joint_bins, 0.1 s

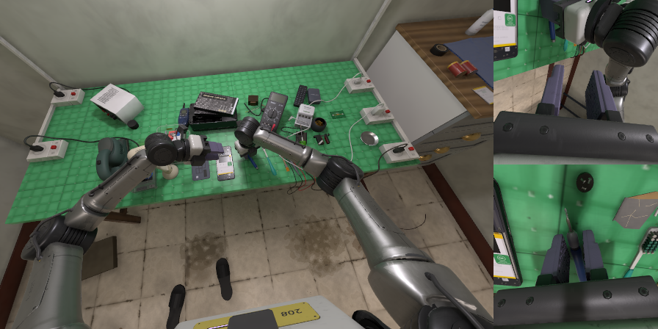R joints 53 16 -67 78 54 -93 32, 554 -65 13, -1 -1 -100, 37 -93 0, 20. L joints 49 39 -57 110 84 -52 63, 498 52 169, 14 -81 -57, 10 -56 82, 30. Torso joints 261. Camera 218 -9 667, 40 -6 -92, -15 -99 0

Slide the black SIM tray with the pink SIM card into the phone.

129 129 127 129 130 128 129 54 129 130 127 131 124 126 135 80 128
